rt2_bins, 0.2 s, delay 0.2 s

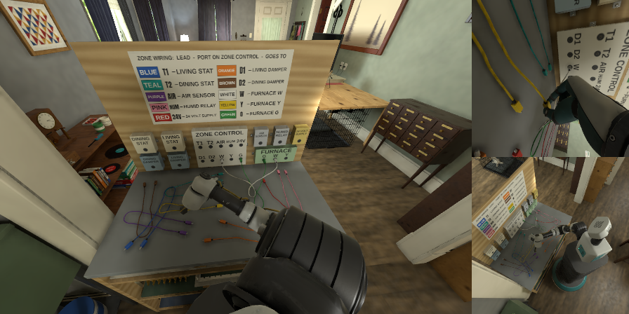R 373 -452 917, -42 -54 -73, 77 -63 2, 1, tips 14 36 124, 16 59 126, 7 44 67, -9 40 59, -21 40 53. Base. Head -56 39. Camera 39 -76 1554, 43 -64 -63, -83 -56 0

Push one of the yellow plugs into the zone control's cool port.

0 132 120 136 113 109 144 255 129 129 128 128 128 128 128 128 127 128 128 128 128 129 127 128 128 128 128 128
